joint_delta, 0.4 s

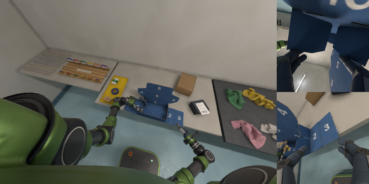R joints 48 -18 89 87 -96 38, 412 -262 854, 76 35 -55, -11 -76 -64, 79, tips 0 -48 145, 12 48 147, -12 48 147. L joints 13 9 60 89 -66 162, 520 82 887, -9 -99 -12, 99 -8 -12, 86, tips 0 51 146, 12 -53 147, -12 -50 147. Torso joints 703. Base. Head 15 55. Camera 98 18 1698, 56 15 -82, 26 -97 0

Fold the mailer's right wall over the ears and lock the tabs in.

R502536294521555331501t500500500i500500500m500500500 L500506484498504498505t500507499i500506500m500500500 B500500500 E501500
